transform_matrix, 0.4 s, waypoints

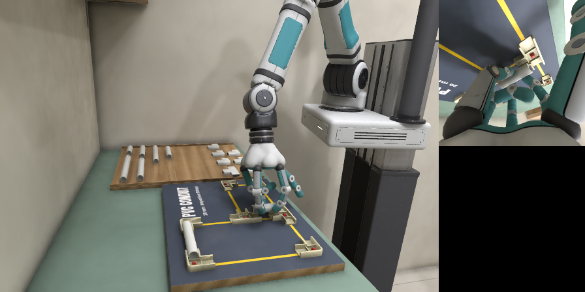R 360 386 50, -8 30 -95, -22 93 31, 28, tips 0 -8 146, 111 -36 130, 17 23 146, -16 23 146, 20 6 93. Base. Camera 468 1035 387, 1 -96 -28, -100 -1 3
matrix: -0.971 -0.224 -0.079 0.360 -0.238 0.925 0.296 0.386 0.007 0.306 -0.952 0.050; gripper: 0.028; thumb: 0.000 -0.008 0.146; index: 0.111 -0.036 0.130; middle: 0.017 0.023 0.146; ring: -0.016 0.023 0.146; little: 0.020 0.006 0.093
base: 0.000 0.000 0.000

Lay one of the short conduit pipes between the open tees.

matrix: -0.970 -0.241 -0.023 0.362 -0.236 0.921 0.311 0.387 -0.054 0.307 -0.950 0.045; gripper: 0.014; thumb: 0.000 -0.002 0.142; index: 0.112 -0.037 0.129; middle: 0.015 0.017 0.144; ring: -0.014 0.018 0.144
base: -0.001 0.000 0.000
